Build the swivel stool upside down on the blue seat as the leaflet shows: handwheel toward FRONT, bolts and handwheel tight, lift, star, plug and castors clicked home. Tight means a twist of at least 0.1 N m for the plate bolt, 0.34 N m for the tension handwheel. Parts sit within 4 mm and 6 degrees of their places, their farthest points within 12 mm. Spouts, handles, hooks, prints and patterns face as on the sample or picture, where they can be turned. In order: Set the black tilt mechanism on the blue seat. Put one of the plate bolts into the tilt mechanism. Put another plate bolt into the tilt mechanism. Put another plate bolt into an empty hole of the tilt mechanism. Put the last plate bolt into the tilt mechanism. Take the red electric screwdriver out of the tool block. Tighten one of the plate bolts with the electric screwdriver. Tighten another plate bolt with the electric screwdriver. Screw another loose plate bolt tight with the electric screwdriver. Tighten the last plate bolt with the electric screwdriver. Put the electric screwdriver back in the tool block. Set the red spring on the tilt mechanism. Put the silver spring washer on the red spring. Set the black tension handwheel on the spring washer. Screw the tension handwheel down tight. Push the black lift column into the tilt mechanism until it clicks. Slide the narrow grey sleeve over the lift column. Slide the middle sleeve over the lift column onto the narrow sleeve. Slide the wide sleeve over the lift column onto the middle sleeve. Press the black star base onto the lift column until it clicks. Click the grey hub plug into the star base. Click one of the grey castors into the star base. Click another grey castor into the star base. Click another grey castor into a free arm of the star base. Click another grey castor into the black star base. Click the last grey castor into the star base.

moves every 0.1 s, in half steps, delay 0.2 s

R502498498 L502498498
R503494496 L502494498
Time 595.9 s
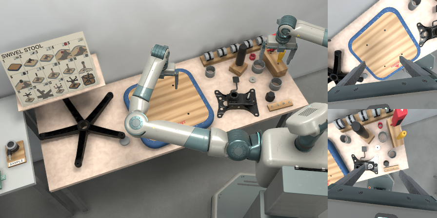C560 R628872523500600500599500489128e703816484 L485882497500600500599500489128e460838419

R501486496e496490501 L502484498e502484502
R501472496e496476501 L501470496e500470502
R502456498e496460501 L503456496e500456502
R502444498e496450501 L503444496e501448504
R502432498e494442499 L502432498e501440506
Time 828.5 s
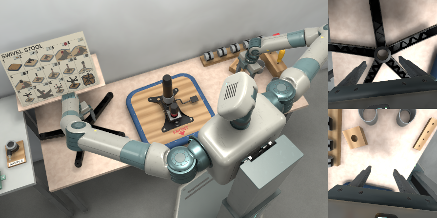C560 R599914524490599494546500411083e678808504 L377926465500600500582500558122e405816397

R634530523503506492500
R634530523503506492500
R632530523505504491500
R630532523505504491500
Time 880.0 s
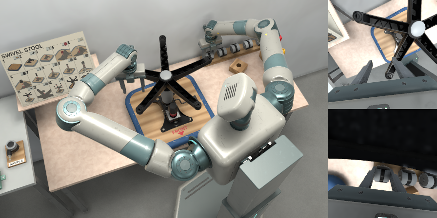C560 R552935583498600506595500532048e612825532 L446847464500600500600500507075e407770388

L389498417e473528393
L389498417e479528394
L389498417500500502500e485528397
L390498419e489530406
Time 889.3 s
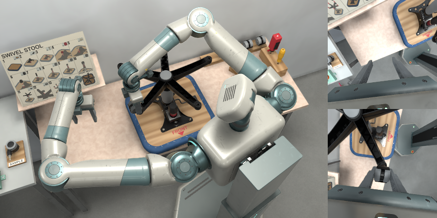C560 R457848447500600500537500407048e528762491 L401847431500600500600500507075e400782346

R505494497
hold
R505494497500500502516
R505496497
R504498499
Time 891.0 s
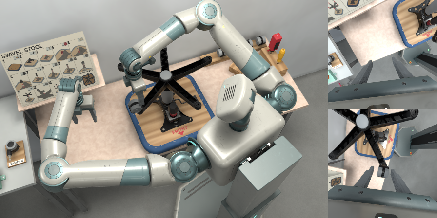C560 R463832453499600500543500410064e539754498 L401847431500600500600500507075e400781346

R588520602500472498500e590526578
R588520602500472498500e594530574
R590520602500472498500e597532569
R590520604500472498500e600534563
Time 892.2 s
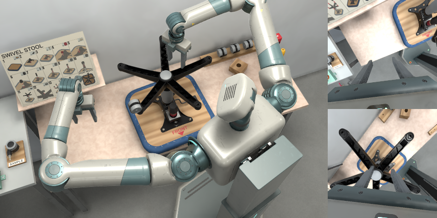C560 R507842507500600500581500442064e592770529 L401847431500600500600500507075e400782346

R587530599502472500500
R583540597502472500500
R580556590502472498500e570546506
R574568586502472498500e560548505
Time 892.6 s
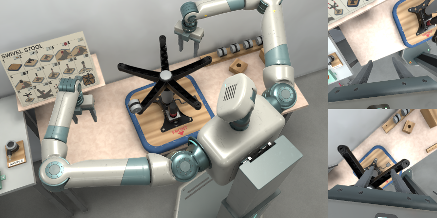C560 R522847525499600500590501457064e609777531 L401847431500600500600500507075e400782346

R569580579500472498500e554552504
R567586578500472500500e548556503
R566592576502472500500e546554501
R566592576502472500500e538550500
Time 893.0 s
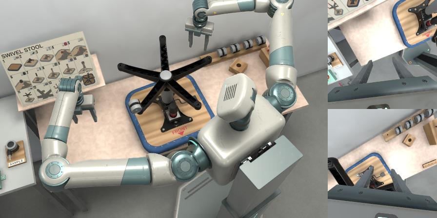C560 R534859540500600500596500472064e620786532 L401847431500600500600500507075e400782346

R566592574502472500500
R566590576502472500500
R566592576502472500500
R566592576502472500500
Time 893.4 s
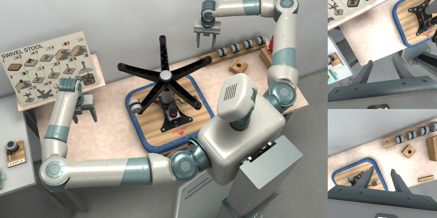C560 R545875554500600500599500489064e627795531 L401847431500600500600500507075e400782346

R566592576502472500500
R566592576502472500500
R564590576502472500500
R564590574502472500500
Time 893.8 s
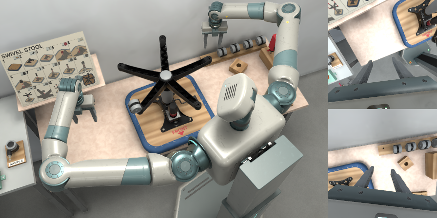C560 R556892567500600500600500506064e631803531 L401847431500600500600500507075e400782346

R562588574504472501500e490544501
R559586569504474501500e479542503
R548576558502478500500
R538564544502482500500
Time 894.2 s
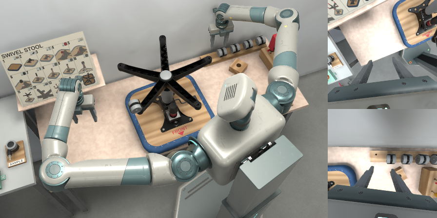C560 R567908581499600501597500523064e630811530 L401847431500600500600500507075e400782346

R525544526
R512526514
R503510505502498500500
hold
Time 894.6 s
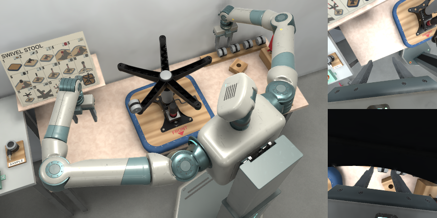C560 R574919588499600501595501532064e628816531 L401847432500600500600500507075e400781346

hold
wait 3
R498496498
hold
hold
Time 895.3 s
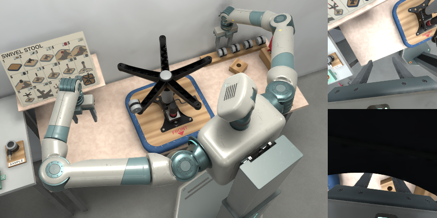C560 R573920589499600501594501533064e627817531 L401847431500600500600500507075e400781346

R500498498
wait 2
R500504498
R500514498500502498500
R500534500
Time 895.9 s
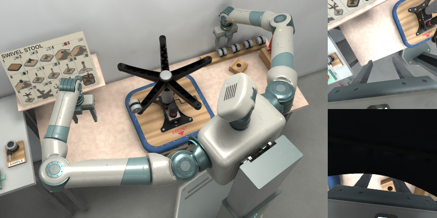C560 R573920588499600501594500533064e627817531 L401847431500600500600500507075e400781346

R500554502
R500566502502502500500
R500566502
R502548502
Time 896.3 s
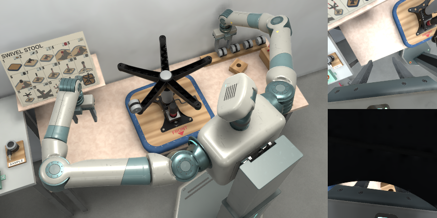C560 R573928589500600501595500532064e623822531 L401847431500600500600500507075e400781346

R500528500
R500512498
hold
hold
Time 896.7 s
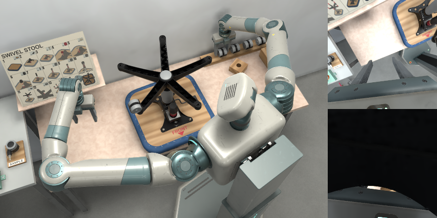C560 R573935589500600502595500532064e621826530 L401847432500600500600500507075e400781346

R502498498500500500460
R502498498500500500460
R502498498500500500460
R500498498500500500490
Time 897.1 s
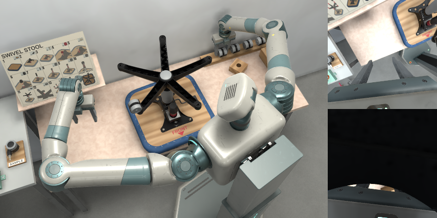C560 R573935589500600502595500531048e621826530 L401847431500600500600500507075e400781346

R500498498500500500490
R500498498500500500490
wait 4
R502492498
R502486498
R503472496
R501460496
R501448494
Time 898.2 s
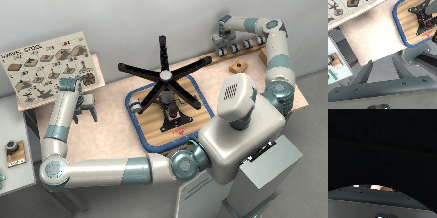C560 R573934589500600502595500532048e622825530 L401847432500600500600500507075e400781346

R501442494
R495434491500502500500
R486430486500506500500
R467422477498512500500
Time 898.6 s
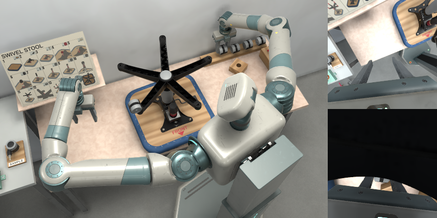C560 R573926589500600502595500531048e626819531 L401847431500600500600500507075e400781346

R452416469498518500500e489454508
R435408460498524500500
R424402455498528500500
R418400450498530500500
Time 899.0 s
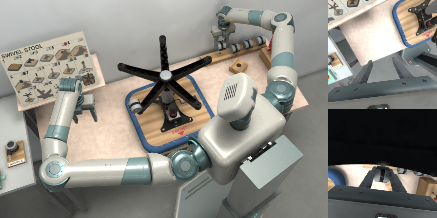C560 R565911584500600502598500522048e626811531 L402847432500600500600500507075e400781346

R418400450498530500500
R416400449498530500500
R416400449498530500500
R416400449498530500500
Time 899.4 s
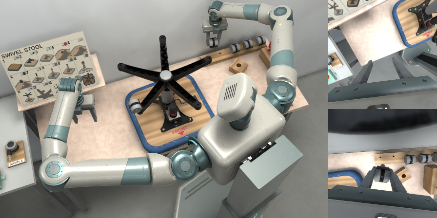C560 R553896577500600501600499506048e622803533 L401847431500600500600500507075e400781346

R416402449498530502500e443452506
R418402450498530502500e439446503
R418400452498530502500
R418400450498530500500
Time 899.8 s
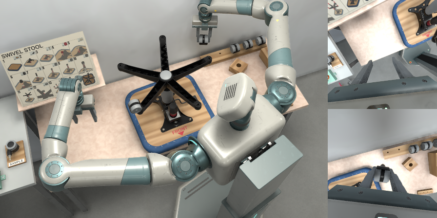C560 R538879568500600500599500488048e613794533 L401847431500600500600500507075e400781346

R418400450498532500500
R416400451498532500500
R416402451498530502500
R416404449498530502500
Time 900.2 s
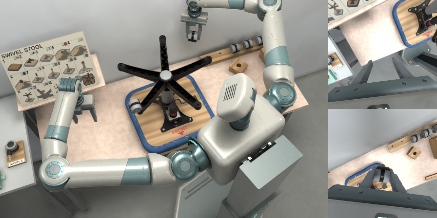C560 R523862560501600499595499469048e602785533 L401847431500600500600500507075e400782346

R414408449500530502500
R409420444500530502500
R403434442500530502500e404460476
R396454438500530502500e393468472
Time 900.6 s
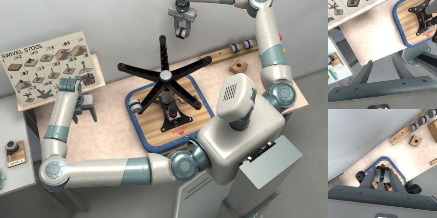C560 R508846552500600498588499452048e589777530 L401847431500600500600500507075e400782346

R390470436500530502500e389478468
R386486433500530502500e386492465
R384494433500530502500e385496459
R382498432500532502500
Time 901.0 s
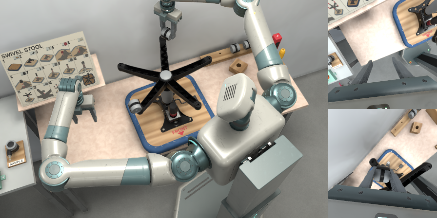C560 R489838541499600498578499437048e572772525 L401847431500600500600500507075e400782346

R382498432500532502500
R382500432500530502500
R384500433499530504500
R385500431499530504500
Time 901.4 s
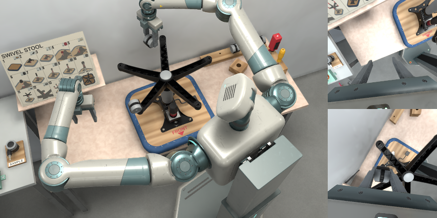C560 R466838528499600498563499422048e551772516 L401847431500600500600500507075e400782346

R387500431499530504500
R390502434500528502500
R399506441502526502500
R418512452502522502500
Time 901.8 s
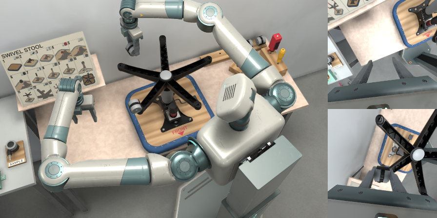C560 R448838518497600497549499413048e531775502 L401847431500600500600500507075e400782346

R442514465502516502500
R469512479
R489508490500504502500
R501504496
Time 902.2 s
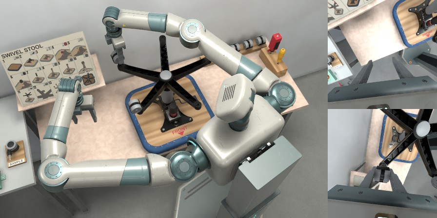C560 R433841510497600498538499408048e518780489 L401847431500600500600500507075e400781346

hold
hold
hold
hold
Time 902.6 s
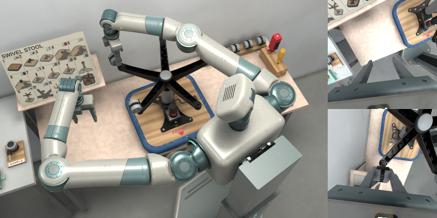C560 R432842509496600498537499407048e517781488 L401847431500600500600500507075e400781346

hold
R510498497
R512498498
hold
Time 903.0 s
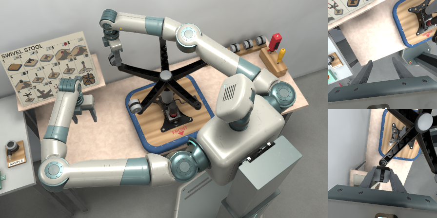C560 R432842509496600498537499407048e517781488 L401847431500600500600500507075e400782346

hold
hold
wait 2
R506498499502500500500
R506502499
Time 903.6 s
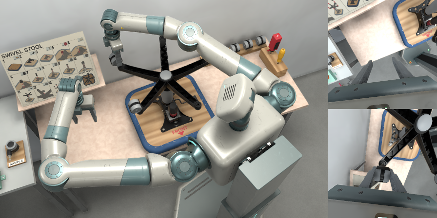C560 R432842509496600498537499407048e518781489 L401847431500600500600500507075e400782346

R506506499
R506518499
R507528497
R507534497
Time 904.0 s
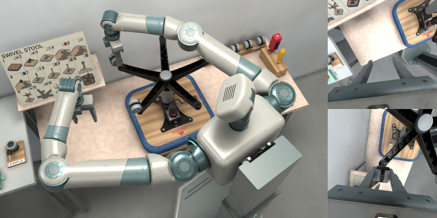C560 R433843509496600499537500407048e519781490 L401847431500600500600500507075e400782346

R506536499500502500500
R506538499
R507536497
R505542497
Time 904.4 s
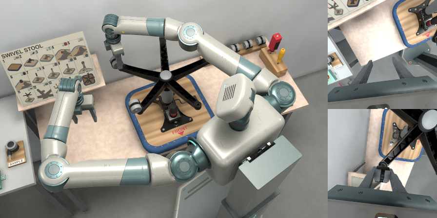C560 R433848509496600499537500407048e519783491 L401847431500600500600500507075e400781346

R505548497
hold
hold
hold
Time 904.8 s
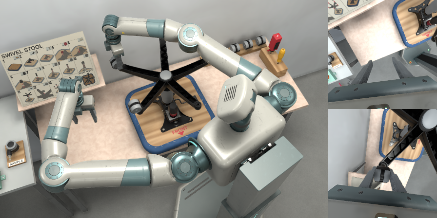C560 R432849509496600499537501407048e518784491 L402847431500600500600500507075e400781346

R507540497
R507532497
R507520497
R507508497
R507500497
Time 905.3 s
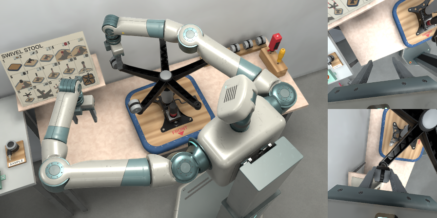C560 R432849509496600499537501407048e518784491 L401847431500600500600500507075e400782346

R507494497
hold
R507494497
hold
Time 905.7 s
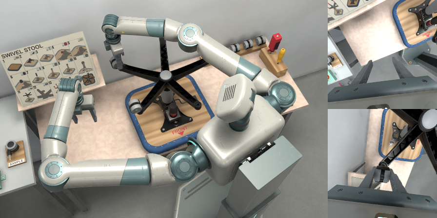C560 R432848509496600498537500407048e519784491 L401847432500600500600500507075e400782346

hold
R507496497500500500516
hold
R507492497
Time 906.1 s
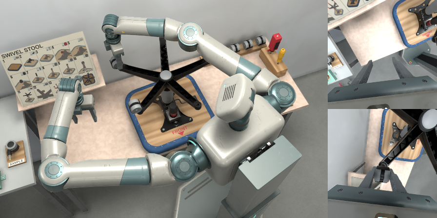C560 R432848509496600498537500407063e519783491 L401847431500600500600500507075e400781346

R505484497
R504466499
R506448499
R508434499
